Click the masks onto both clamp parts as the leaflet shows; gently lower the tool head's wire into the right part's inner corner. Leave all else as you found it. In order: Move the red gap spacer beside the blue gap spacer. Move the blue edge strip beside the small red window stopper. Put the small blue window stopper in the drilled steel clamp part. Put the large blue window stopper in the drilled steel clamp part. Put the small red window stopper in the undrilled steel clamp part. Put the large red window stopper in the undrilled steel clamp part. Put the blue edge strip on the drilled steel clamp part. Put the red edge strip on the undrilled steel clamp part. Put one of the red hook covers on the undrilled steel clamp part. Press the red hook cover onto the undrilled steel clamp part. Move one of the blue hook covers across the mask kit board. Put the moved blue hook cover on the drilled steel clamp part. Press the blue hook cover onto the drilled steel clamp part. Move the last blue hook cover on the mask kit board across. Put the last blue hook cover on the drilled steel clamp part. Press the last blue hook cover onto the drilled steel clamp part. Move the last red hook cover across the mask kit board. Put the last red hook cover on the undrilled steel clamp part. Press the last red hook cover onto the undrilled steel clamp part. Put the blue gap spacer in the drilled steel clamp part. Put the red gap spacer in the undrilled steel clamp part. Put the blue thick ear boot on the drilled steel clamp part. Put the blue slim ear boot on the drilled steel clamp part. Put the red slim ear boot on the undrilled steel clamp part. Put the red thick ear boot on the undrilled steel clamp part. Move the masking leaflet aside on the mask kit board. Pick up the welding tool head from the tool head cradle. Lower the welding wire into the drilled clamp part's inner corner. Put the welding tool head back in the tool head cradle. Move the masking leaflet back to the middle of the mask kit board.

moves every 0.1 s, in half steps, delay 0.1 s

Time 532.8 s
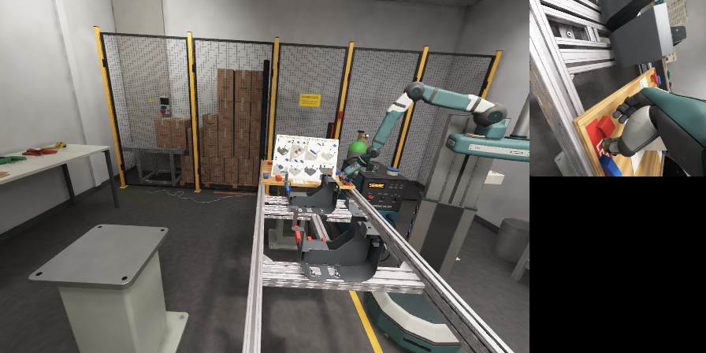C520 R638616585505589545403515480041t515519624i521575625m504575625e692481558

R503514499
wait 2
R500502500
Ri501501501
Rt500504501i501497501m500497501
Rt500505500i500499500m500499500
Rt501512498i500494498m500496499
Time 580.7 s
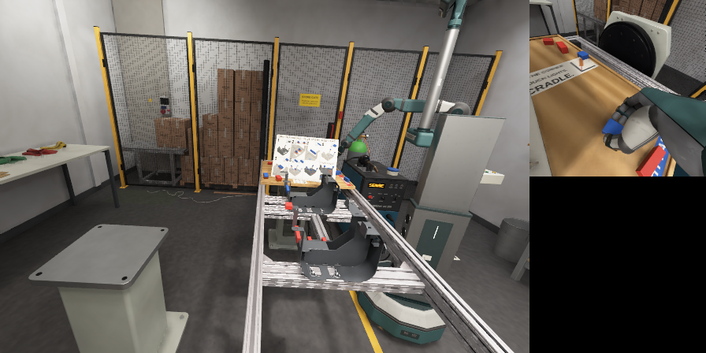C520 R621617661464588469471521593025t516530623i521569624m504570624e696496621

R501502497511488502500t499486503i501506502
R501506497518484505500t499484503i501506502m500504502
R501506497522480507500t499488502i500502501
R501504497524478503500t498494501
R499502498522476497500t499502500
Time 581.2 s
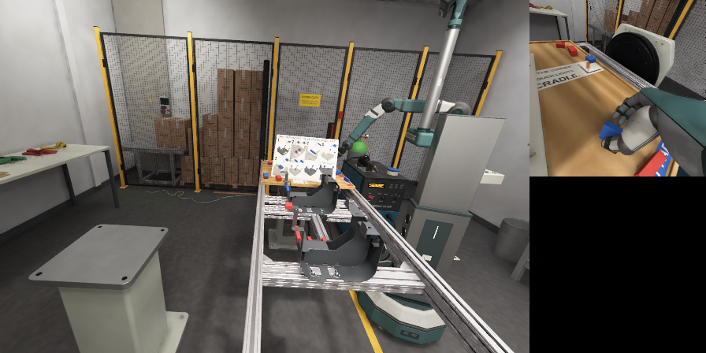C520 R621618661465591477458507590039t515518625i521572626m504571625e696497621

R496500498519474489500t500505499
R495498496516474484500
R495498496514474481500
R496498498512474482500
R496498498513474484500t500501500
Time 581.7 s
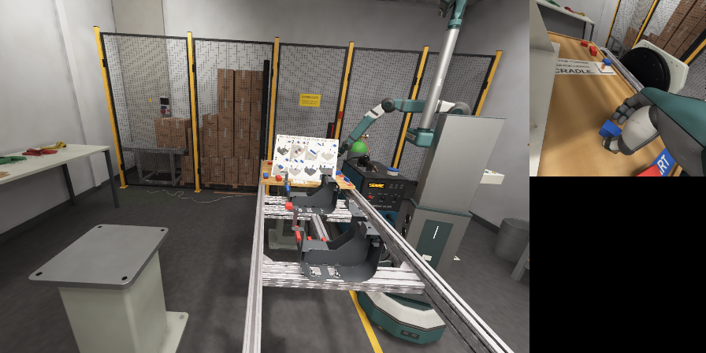C520 R621618660481597485437500578035t515522624i521572626m504572626e696497620

R496498498514472486500
R498500497516472487500
R498500497516472487500
R498500497516472487500
R498500497517472489500
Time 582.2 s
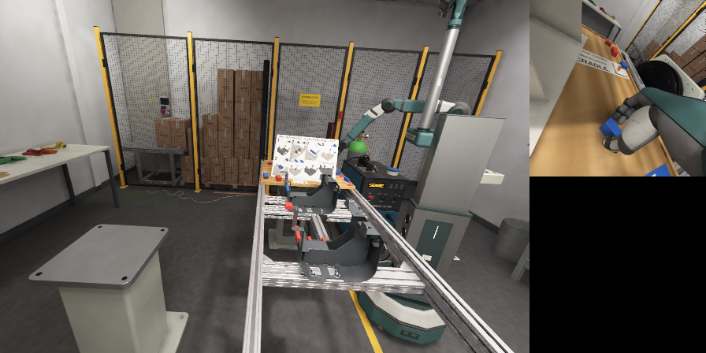C520 R620618660497600496419500559034t515522624i521572626m504572626e695498619

R498498497518472491500
R499498496518472491500
R499500496517472489500
R499500496515474490500
R498500497516474492500
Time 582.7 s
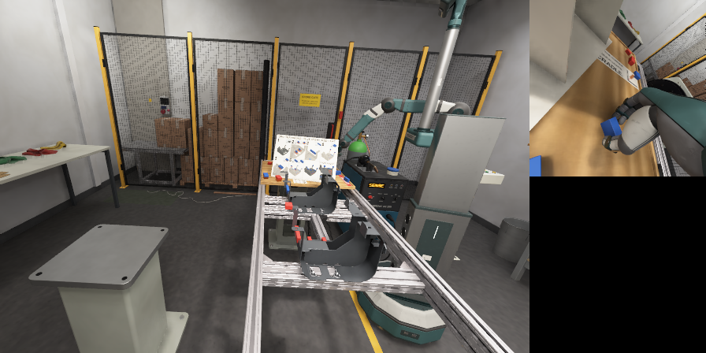C520 R620618660505599510408501538034t515522624i521572626m504572626e694498618

R498500497518472491500
R501500497518472491500
R501500497518472491500
R501500497513476491500
R501500497510484493500
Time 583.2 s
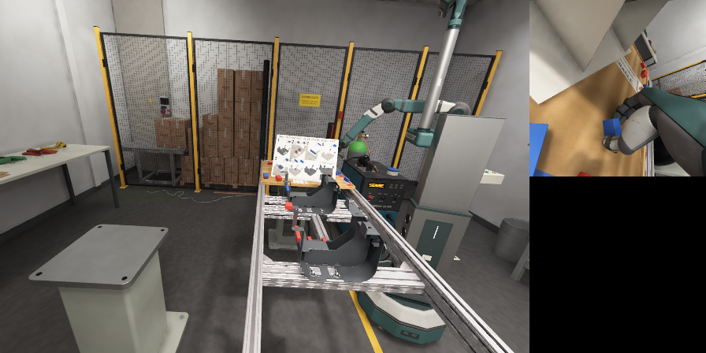C520 R620618660509596528401505514034t515522624i521572626m504572626e694497616

R500500500498502501500
R501500502487520506500
R502498503482528509500
R501498504482530512500
R501498504482530512500
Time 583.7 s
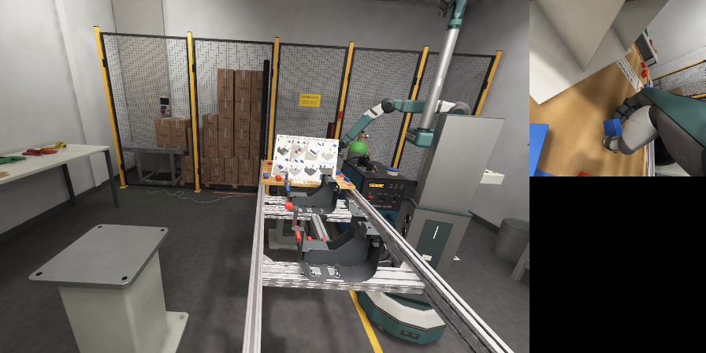C520 R620618660508597522402503522034t515522624i521572626m504572626e694497617

R502500503481530511500
R502498503481530511500
R502498503482528509500
R501498502490518507500
R500500500
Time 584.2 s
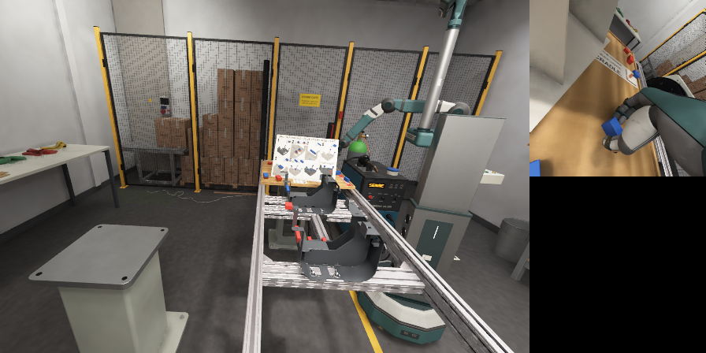C520 R620618660502600504412500547034t515522624i521572626m504572626e695497618

hold
R500500500500500500500
hold
R503500501497506502500
R503500501492514506500
R502498503487522509500
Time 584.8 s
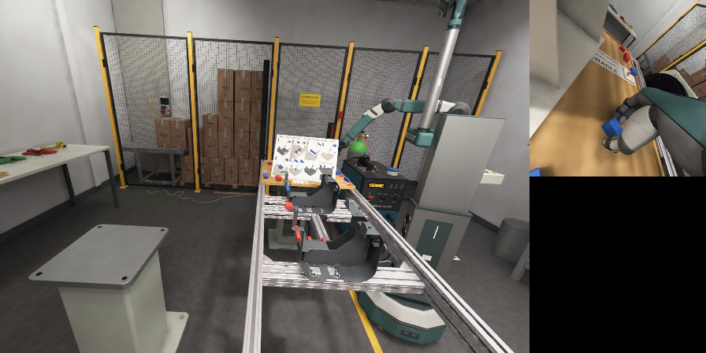C520 R620618660501600502414500551034t515522624i521572626m504572626e695497618

R501498504485526510500
R502500503484528513500
R502500503486526512500
R502500503
R501500502501498497500
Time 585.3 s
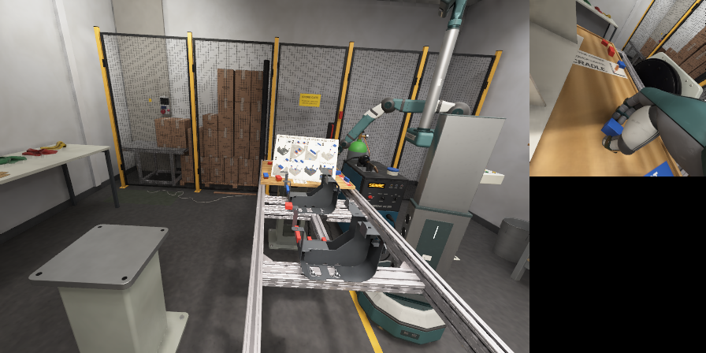C520 R620618661490599490427500569034t515522624i521572626m504572626e695497619

R499500498509484492500
R498500497514476488500
R498500497516472487500
R498500497517472489500
R498500497518472491500
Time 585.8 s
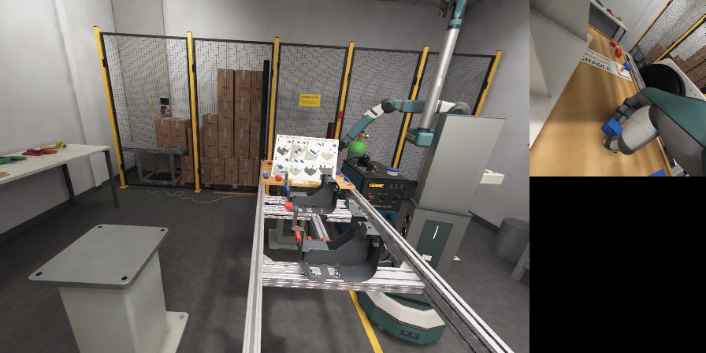C520 R620618661500600499416500554034t515522624i521572626m504572626e695498619

R499498496518470491500
R499498496518470491500
R499498496518472491500
R499500496518472491500
R499500498518470491500
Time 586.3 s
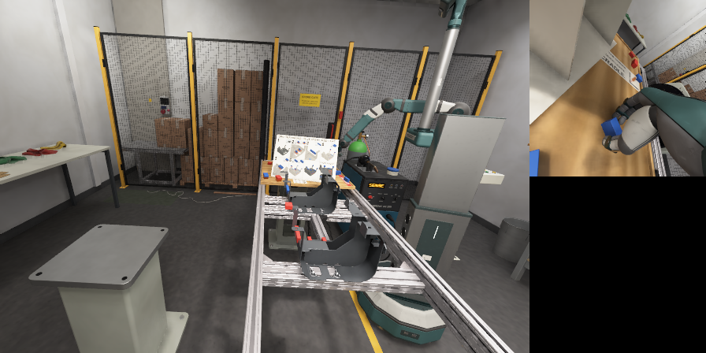C520 R620618660506599514406501533034t515522624i521572626m504572626e694498618

R501500497518472491500
R501500497518472491500
R501500497516476492500
R501500497510482493500
R500500500500500500500
